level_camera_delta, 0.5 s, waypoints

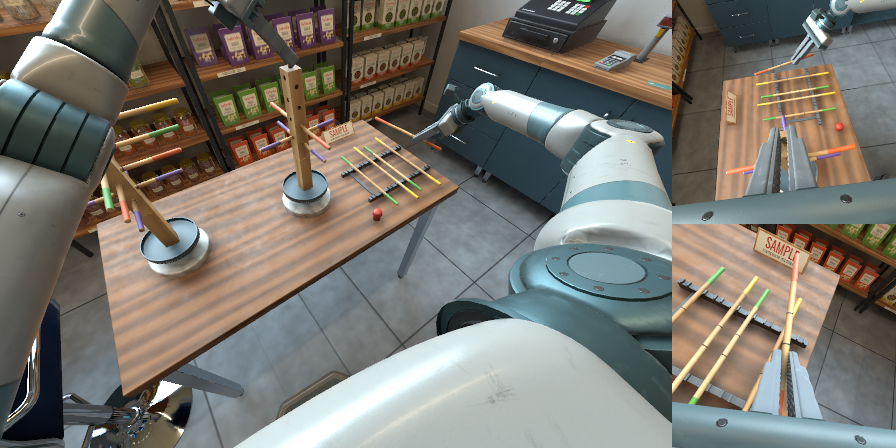R 301 537 821, -45 76 47, 61 -12 79, 9. L -102 210 625, 52 77 36, 57 0 -82, 9. Base. Camera 1421, 0 79 62, 100 0 0

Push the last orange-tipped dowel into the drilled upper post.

R400406494534434495492 L500500500500500500491
